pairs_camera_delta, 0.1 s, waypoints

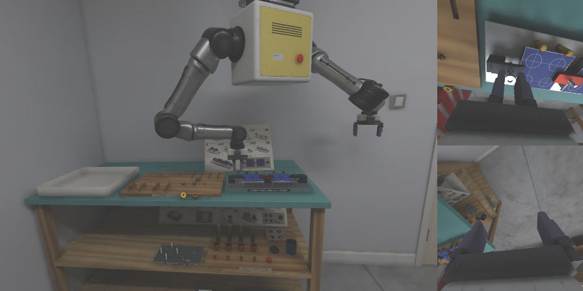R 789 -63 1094, 4 98 20, 93 4 -37, 94. L 94 112 1006, 4 98 20, 99 -2 -11, 21. Base. Camera 1228, -4 -98 -20

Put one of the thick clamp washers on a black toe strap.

R: position x=+0 y=+0 z=+0 rotation rx=-0.1 ry=+0.1 rz=+0.1 | L: position x=+0 y=+5 z=+3 rotation rx=+0.2 ry=+0.0 rz=-0.3 grip=-21 | base forward=+0 left=+0 turn_left=+0.0
